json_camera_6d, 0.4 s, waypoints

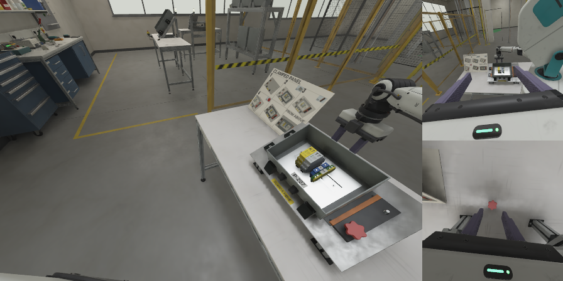R 507 50 569, 0 74 67, 28 65 -71, 55. L -200 -84 36, 84 -10 54, 50 57 -66, 128. Base. Camera 546, 0 -73 -68
{"right": {"position": [0.507, 0.050, 0.569], "rotation": [0.959, -0.191, 0.210, 0.284, 0.646, -0.709], "gripper": 0.055}, "left": {"position": [-0.200, -0.084, 0.036], "rotation": [0.238, -0.817, -0.525, 0.496, 0.567, -0.658], "gripper": 0.128}, "base": [0.000, 0.000, 0.000]}

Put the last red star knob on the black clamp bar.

{"right": {"position": [0.510, 0.117, 0.633], "rotation": [0.959, -0.193, 0.207, 0.283, 0.652, -0.703], "gripper": 0.055}, "left": {"position": [-0.200, -0.085, 0.036], "rotation": [0.237, -0.817, -0.525, 0.496, 0.567, -0.658], "gripper": 0.128}, "base": [0.000, 0.000, 0.000]}
